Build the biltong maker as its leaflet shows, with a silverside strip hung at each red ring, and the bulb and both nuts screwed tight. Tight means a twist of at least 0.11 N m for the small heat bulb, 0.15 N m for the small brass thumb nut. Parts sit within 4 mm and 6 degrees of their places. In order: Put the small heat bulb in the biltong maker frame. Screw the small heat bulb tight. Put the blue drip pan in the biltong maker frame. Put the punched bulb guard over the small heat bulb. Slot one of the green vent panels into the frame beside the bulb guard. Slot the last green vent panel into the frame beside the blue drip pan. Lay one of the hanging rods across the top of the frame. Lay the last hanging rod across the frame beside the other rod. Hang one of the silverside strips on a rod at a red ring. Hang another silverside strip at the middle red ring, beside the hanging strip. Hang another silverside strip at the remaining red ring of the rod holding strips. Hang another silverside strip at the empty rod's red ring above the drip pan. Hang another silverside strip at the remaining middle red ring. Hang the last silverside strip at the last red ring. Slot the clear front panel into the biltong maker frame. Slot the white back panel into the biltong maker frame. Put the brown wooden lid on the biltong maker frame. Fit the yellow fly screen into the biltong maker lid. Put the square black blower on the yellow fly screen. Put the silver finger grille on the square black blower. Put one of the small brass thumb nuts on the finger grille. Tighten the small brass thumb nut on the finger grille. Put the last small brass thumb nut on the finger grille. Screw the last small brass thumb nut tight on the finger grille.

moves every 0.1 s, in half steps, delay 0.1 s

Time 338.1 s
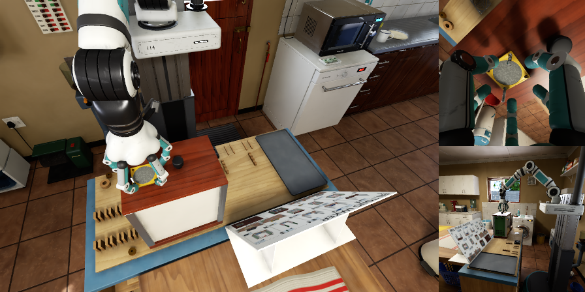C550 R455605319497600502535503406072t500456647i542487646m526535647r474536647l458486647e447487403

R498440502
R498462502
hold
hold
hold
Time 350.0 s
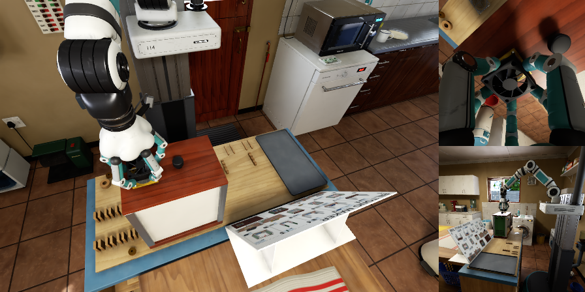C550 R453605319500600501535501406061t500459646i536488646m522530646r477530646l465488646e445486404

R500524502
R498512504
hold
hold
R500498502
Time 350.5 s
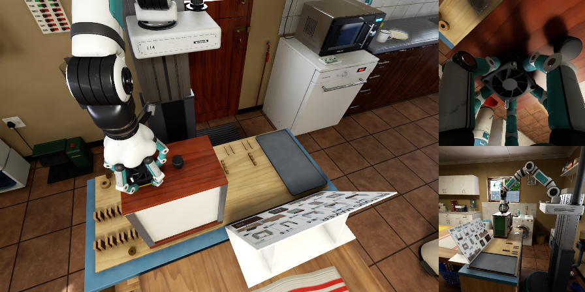C550 R453610319500600501535501406061t500459646i536487646m522530646r477530646l465488646e446488402

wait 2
Rt500508498i492502498m499493498r501493498l508501498
Rt500501500i499500500m500499500r500499500l501500500
Rt500499500i501500500m500501500r500501500l499500500
Rm501501500r499501500
Rt500500499
Rt500499500i501499500m501500500r499501500l499500500
Rt500498500i502499500m502501500r498502500l498499500
Rr498501500
R498494502
R498482502t500501500i501500500m502503500r499502500l497499500
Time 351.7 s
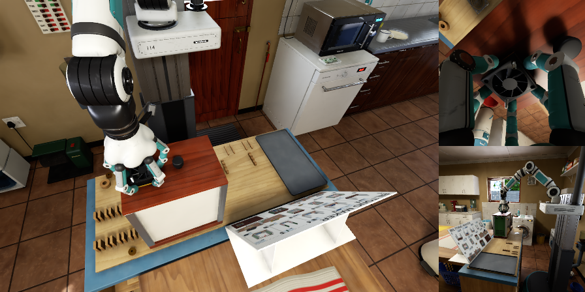C550 R453610319500600501535501406068t500456646i539486646m524532646r475533647l462487646e446488402

R498466502i502500500
R500450502
R500440502
R498438502r500501500l499500500
R498448504
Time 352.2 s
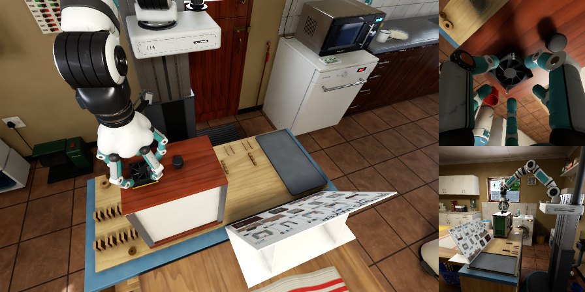C550 R453600319500600501535500406071t500456646i541486646m526535646r474535647l459486646e445485406

R498470502
hold
hold
hold
R485504528t500498500i502500500m501502500r499501500l498500500
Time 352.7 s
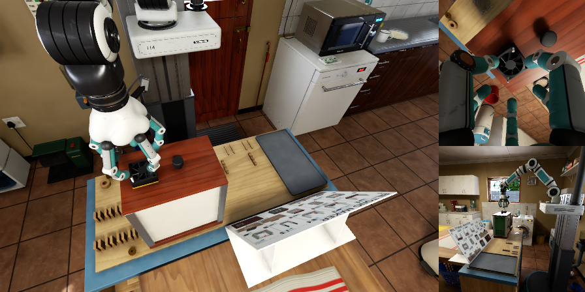C550 R453593319500600501535501406071t500456646i541486646m526535646r474535647l458486647e445483408

R469508557
R457512578r499501500
R454518587
R452530589
R454542585500502500500
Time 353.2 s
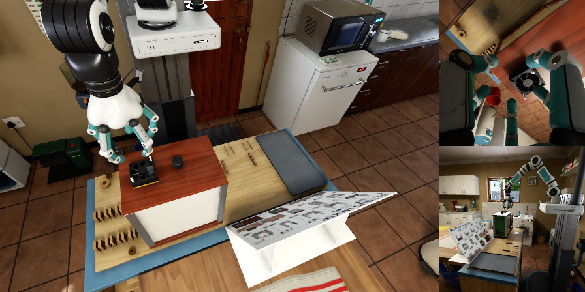C550 R445596333501600500535500406075t500455646i543486646m527537646r474536647l457486647e442476417

R457552580
R459560574500504500500
R464572566
R471582557500502500500
R481592540
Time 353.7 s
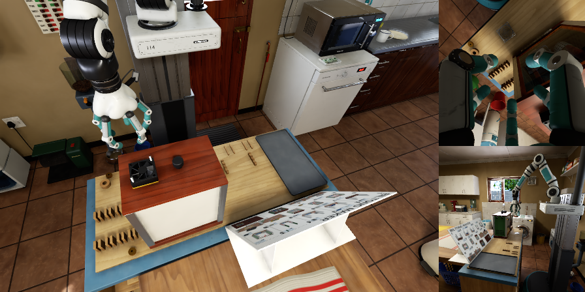C550 R435612353501600500533500406075t500455646i543486646m527537646r474537647l457486647e438474422

R489598527500502500500
R496602516
R501602510
R503602508500500502500
R503598506
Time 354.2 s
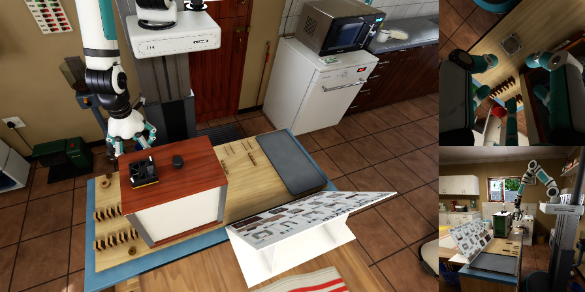C550 R432638360501600501532500405075t500455646i543486646m527537646r473537647l457486647e435485406

R503586506
R501572506
R501552506
R502536504
R500516502
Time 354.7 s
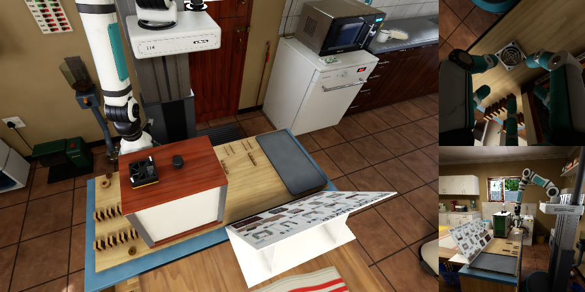C550 R433660361500600501532501405075t500455646i543486646m527537646r473537647l457486647e435500392

hold
hold
R500498504
R500506504
R500540502
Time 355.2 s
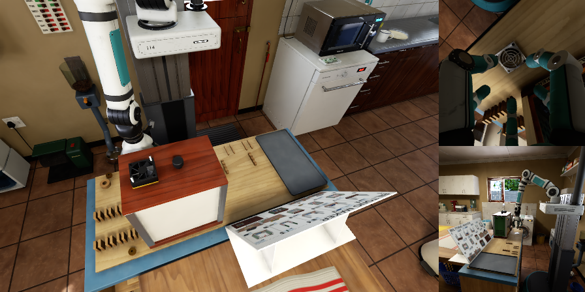C550 R433662361500600500532500405075t500455646i543486646m527537646r473537647l457486647e435502390

R500574502
R500582502
R500570502
R500552504
R500536504
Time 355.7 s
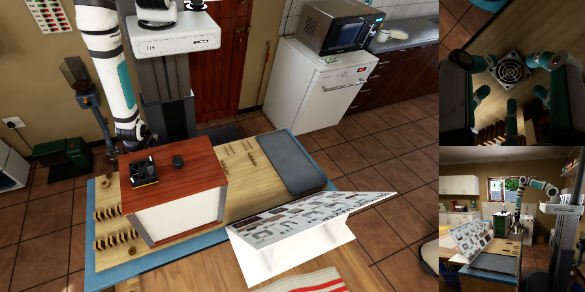C550 R433680361500600501532501405075t500455646i543486646m527537646r473537647l457486647e434516383

R498516502
hold
R500500502
hold
Rt500501500i499500500m499499500r501499500l502500500
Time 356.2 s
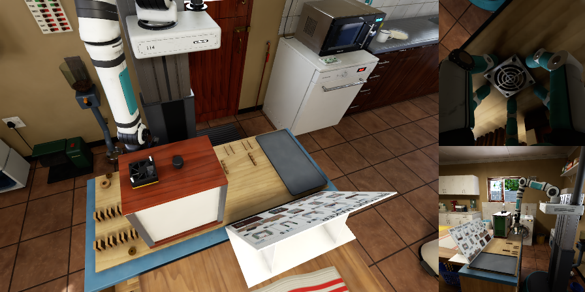C550 R433683361500600500532500405075t500455646i543486646m527537646r474536646l457486646e434521381

Rt500505500i496501500m497496500r503496500l505501500
Rt500508500i492502500m495493500r505493500l508503500
Rt500510500i490503500m494491500r507491500l510503500
Rt500510500i489503500m493491500r506491500l511504500
Rt500502499i497501499m498497499r502497499l503501499
